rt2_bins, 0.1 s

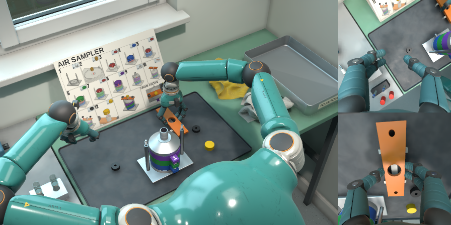R 584 -179 31, -1 0 -100, 0 -100 0, 40, tips 0 -29 145, 12 28 146, -12 28 146. L 515 197 202, 35 -25 -90, -58 -81 0, 39, tips 0 28 146, 12 -27 147, -12 -27 147. Base. Camera -433 431 1222, 62 -36 -70, -52 -85 -1

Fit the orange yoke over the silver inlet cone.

0 128 128 139 128 128 136 203 128 128 128 128 128 128 128 128 128 128 128 128 128 128 128 177 128 128 128 128 128 128 128 128 128 128 128 128
